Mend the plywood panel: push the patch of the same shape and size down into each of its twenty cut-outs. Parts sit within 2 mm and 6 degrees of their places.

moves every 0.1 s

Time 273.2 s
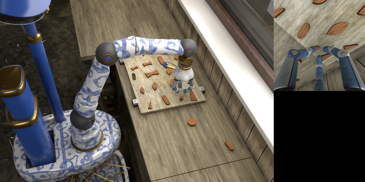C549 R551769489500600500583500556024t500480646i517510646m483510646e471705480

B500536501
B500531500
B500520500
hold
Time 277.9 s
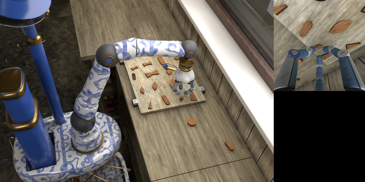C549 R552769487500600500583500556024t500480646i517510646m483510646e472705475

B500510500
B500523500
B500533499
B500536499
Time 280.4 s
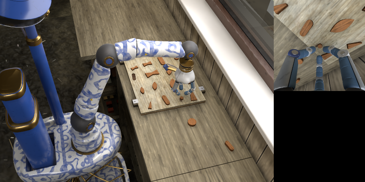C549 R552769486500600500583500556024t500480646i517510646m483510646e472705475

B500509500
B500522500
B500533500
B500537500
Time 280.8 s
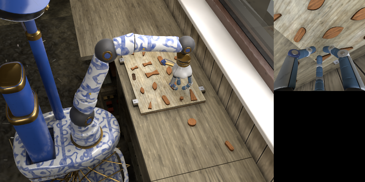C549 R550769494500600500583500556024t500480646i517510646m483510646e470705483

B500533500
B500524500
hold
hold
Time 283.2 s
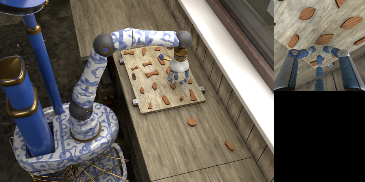C549 R548769504500600500583500556024t500480646i517510646m483510646e468705491

B500508500
hold
hold
hold
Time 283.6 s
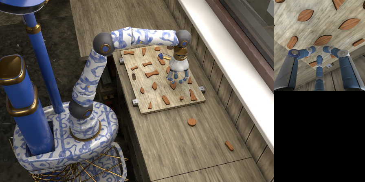C549 R548769504500600500583500556024t500480646i517510646m483510646e467705493

hold
hold
B500494500
B500481500
B500467500
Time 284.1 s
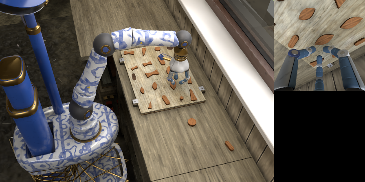C549 R548769501500600500583500556024t500480646i517510646m483510646e468705490

B500460500
B500463500
B500474500
B500489500
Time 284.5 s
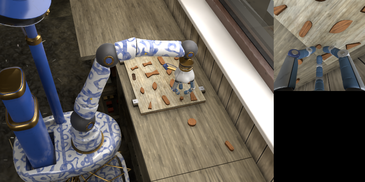C549 R552769486500600500583500556024t500480646i517510646m483510646e472705475

hold
hold
hold
hold
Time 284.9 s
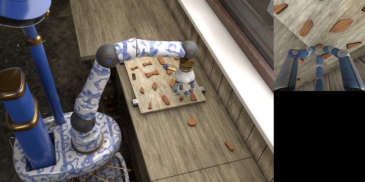C549 R552769486500600500583500556024t500480646i517510646m483510646e472705475

hold
B500504500
B500515500
B500528500
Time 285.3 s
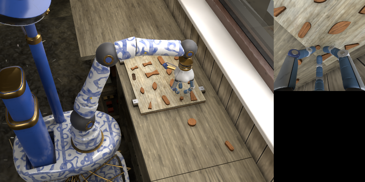C549 R551769490500600500583500556024t500480646i517510646m483510646e472705477

B500536500
B500537499
B500530499
B500519500
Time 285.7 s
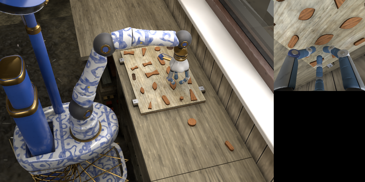C549 R548769504500600500583500556024t500480646i517510646m483510646e468705492

hold
hold
hold
hold
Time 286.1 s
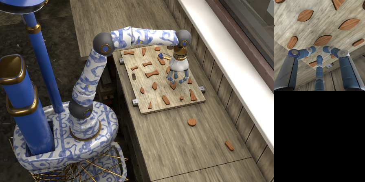C549 R547769504500600500583500556024t500480646i517510646m483510646e467705493

hold
hold
B500497500
B500486500
B500471500
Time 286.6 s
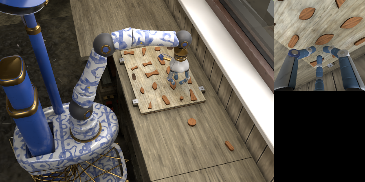C549 R548769501500600500583500556024t500480646i517510646m483510646e468705491

B500461500
B500460500
B500468501
B500483501
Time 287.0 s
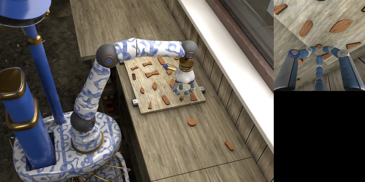C549 R552769486500600500583500556024t500480646i517510646m483510646e472705475

hold
hold
hold
hold
hold
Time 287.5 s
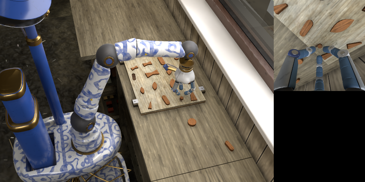C549 R552769486500600500583500556024t500480646i517510646m483510646e472705475

B500502500
B500510500
B500523500
B500533500
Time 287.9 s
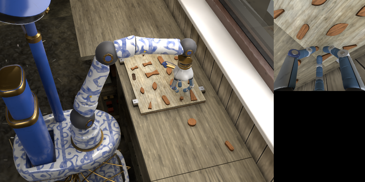C549 R551769492500600500583500556024t500480646i517510646m483510646e471705479

B500537500
B500534500
B500524499
B500511500
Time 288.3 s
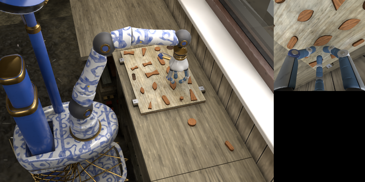C549 R547769504500600500583500556024t500480646i517510646m483510646e467705493

hold
hold
hold
hold
B500499500
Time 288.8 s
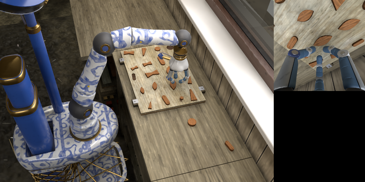C549 R547769504500600500583500556024t500480646i517510646m483510646e467705493

B500491500
B500477500
B500464499
B500460499
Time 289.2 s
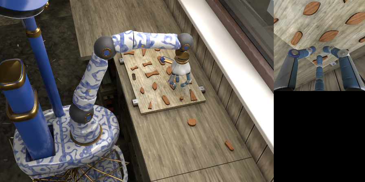C549 R549769498500600500583500556024t500480646i517510646m483510646e470705484

B500466500
B500478500
hold
hold
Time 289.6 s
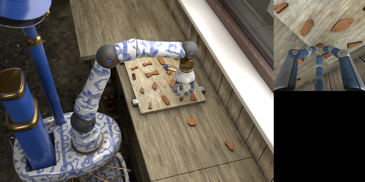C549 R553769485500600500583500556024t500480646i517510646m483510646e472705474

hold
hold
hold
hold
B500503500
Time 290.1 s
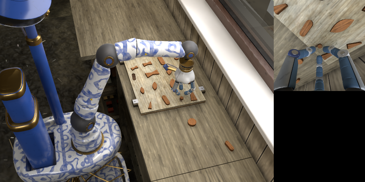C549 R552769486500600500583500556024t500480646i517510646m483510646e472705475

B500512500
B500525500
B500534500
B500536500
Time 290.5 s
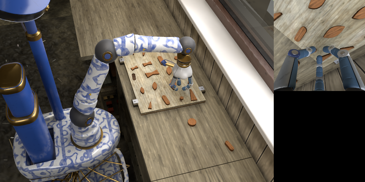C549 R550769495500600500583500556024t500480646i517510646m483510646e470705484

B500531500
B500520500
hold
hold
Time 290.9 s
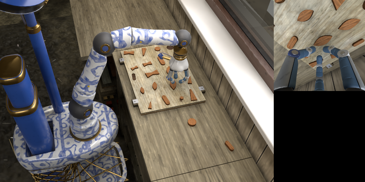C549 R547769504500600500583500556024t500480646i517510646m483510646e467705493

hold
hold
hold
hold
B500497500
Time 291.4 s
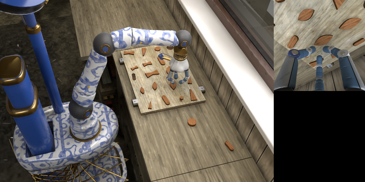C549 R548769503500600500583500556024t500480646i517510646m483510646e468705492

B500487500
B500473500
B500463500
B500462500
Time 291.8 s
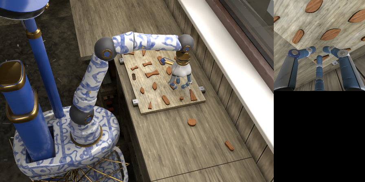C549 R550769494500600500583500556024t500480646i517510646m483510646e470705483

B500470500
B500485500
hold
hold
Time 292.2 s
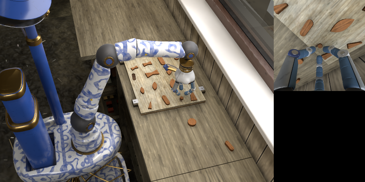C549 R552769486500600500583500556024t500480646i517510646m483510646e472705475

hold
hold
hold
B500502500
B500511500
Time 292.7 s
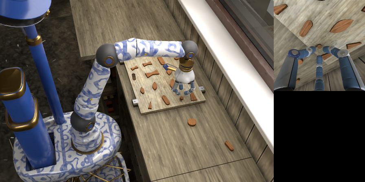C549 R552769486500600500583500556024t500480646i517510646m483510646e472705475

B500524500
B500534500
B500537500
B500533500
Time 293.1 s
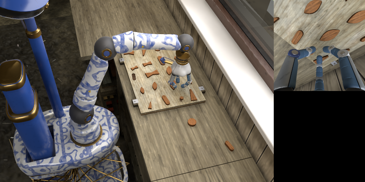C549 R549769499500600500583500556024t500480646i517510646m483510646e469705488

B500523500
hold
hold
B500500500
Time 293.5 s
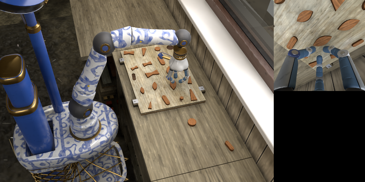C549 R547769505500600500583500556024t500480646i517510646m483510646e467705493

B500496500
B500484500
B500469500
B500460500
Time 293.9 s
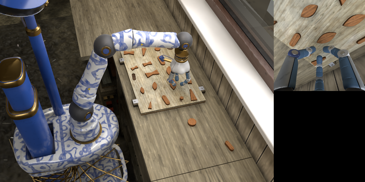C549 R548769500500600500583500556024t500480646i517510646m483510646e469705487

B500459500
B500468500
B500483500
hold
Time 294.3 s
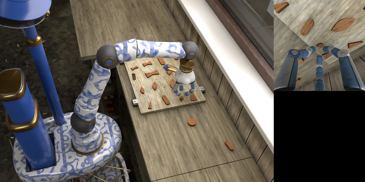C549 R553769484500600501583500556024t500480646i517510646m483510646e473705474

hold
hold
hold
hold
hold
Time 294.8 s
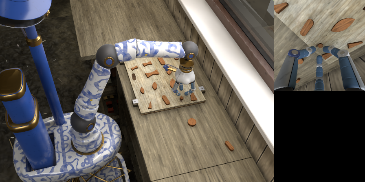C549 R553769485500600500583500556024t500480646i517510646m483510646e472705474

B500505500
B500516500
B500529500
B500536500
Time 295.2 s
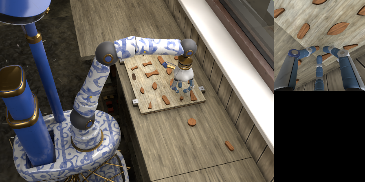C549 R551769491500600500583500556024t500480646i517510646m483510646e471705480

B500537500
B500530500
B500518500
hold
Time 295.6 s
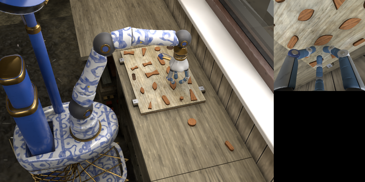C549 R547769504500600500583500556024t500480646i517510646m483510646e468705493

hold
hold
hold
hold
hold
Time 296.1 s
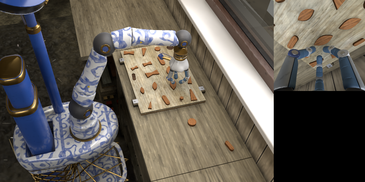C549 R548769504500600500583500556024t500480646i517510646m483510646e468705493

B500497500
B500486500
B500471500
B500461500
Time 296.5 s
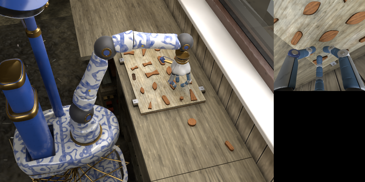C549 R549769498500600500583500556024t500480646i517510646m483510646e469705487

B500461501
B500470501
B500485500
hold
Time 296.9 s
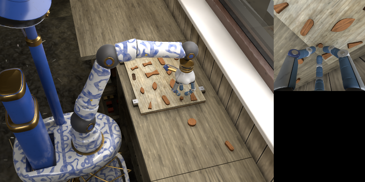C549 R553769485500600500583500556024t500480646i517510646m483510646e472705474

hold
hold
hold
hold
B500502500
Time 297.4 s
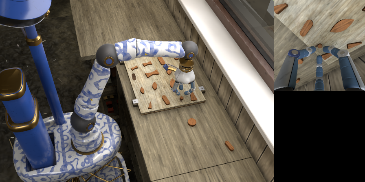C549 R552769486500600500583500556024t500480646i517510646m483510646e472705475

B500511500
B500524500
B500535499
B500538499
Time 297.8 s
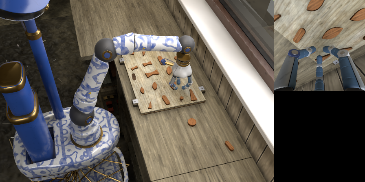C549 R549769496500600500583500556024t500480646i517510646m483510646e470705483

B500533499
B500522500
B500509500
hold
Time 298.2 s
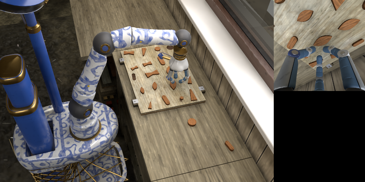C549 R547769504500600500583500556024t500480646i517510646m483510646e467705493

hold
hold
hold
hold
B500495500
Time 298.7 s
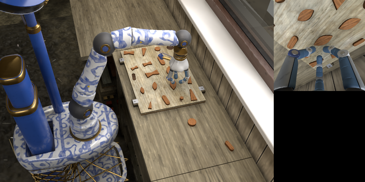C549 R548769504500600500583500556024t500480646i517510646m483510646e468705493

B500483500
B500469501
B500460501
B500461500
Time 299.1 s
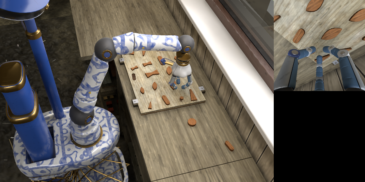C549 R550769493500600500583500556024t500480646i517510646m483510646e470705482

B500471500
B500487500
hold
hold
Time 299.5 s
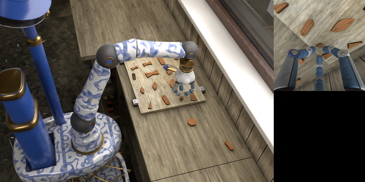C549 R552769485500600500583500556024t500480646i517510646m483510646e472705474

B500502500
B500511500
B500524500
B500535500
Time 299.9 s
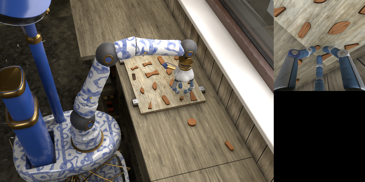C549 R551769490500600500583500556024t500480646i517510646m483510646e471705479

B500538500
B500535500
B500524500
B500511500
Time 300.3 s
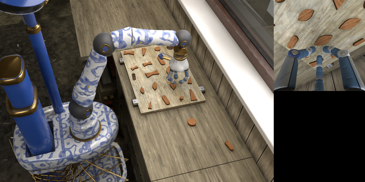C549 R547769505500600500583500556024t500480646i517510646m483510646e467705493

hold
hold
hold
hold
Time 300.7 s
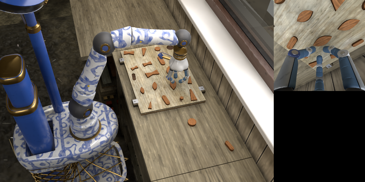C549 R547769505500600500583500556024t500480646i517510646m483510646e467705494

B500499500
B500491500
B500477500
B500464500
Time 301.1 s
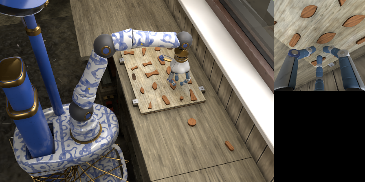C549 R549769498500600500583500556024t500480646i517510646m483510646e468705489

B500459500
B500464500
B500477500
hold
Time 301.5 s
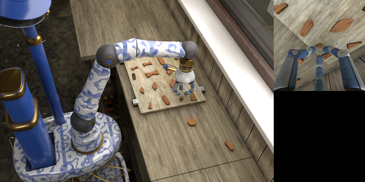C549 R552769485500600500583500556024t500480646i517510646m483510646e472705475

hold
hold
hold
hold
hold
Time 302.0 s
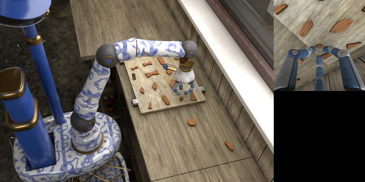C549 R552769486500600500583500556024t500480646i517510646m483510646e472705475

B500502500
B500511500
B500524500
B500534500
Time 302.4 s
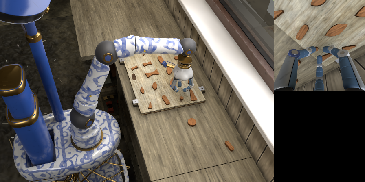C549 R550769493500600500583500556024t500480646i517510646m483510646e471705480

B500537500
B500532500
B500521500
hold
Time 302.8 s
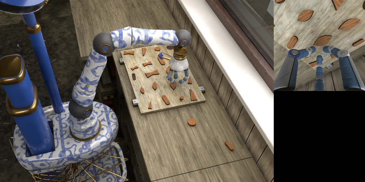C549 R547769504500600500583500556024t500480646i517510646m483510646e467705493

hold
B500500500
B500495500
B500482500
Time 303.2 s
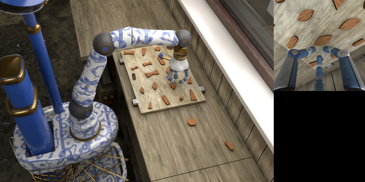C549 R548769503500600500583500556024t500480646i517510646m483510646e468705492

B500467500
B500460500
B500462501
B500472501
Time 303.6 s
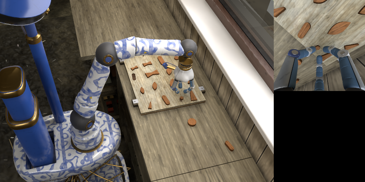C549 R552769487500600500583500556024t500480646i517510646m483510646e472705477

B500487500
hold
hold
hold
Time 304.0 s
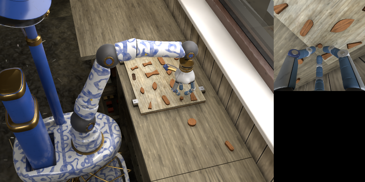C549 R552769485500600500583500556024t500480646i517510646m483510646e472705474

hold
hold
B500504500
B500514500
B500526500
